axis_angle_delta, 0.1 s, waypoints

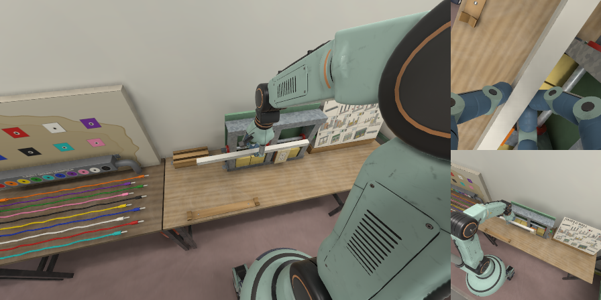R 423 -4 276, 13 1 -99, 99 0 13, 12, tips 0 -23 147, 8 6 144, -6 6 144. Base. Head -12 50. Camera 45 194 759, 63 -13 -77, -21 -98 0

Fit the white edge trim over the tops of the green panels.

position: 3.5 -6.4 8.1; rotation: -0.17 0.98 -0.12 1.6; gripper: 0.0; thumb: 0.0 1.6 -0.7; index: 0.0 -1.0 -0.3; middle: 0.1 -1.3 -0.4
base: 0.0 0.0 0.0
head: 0.6 0.0
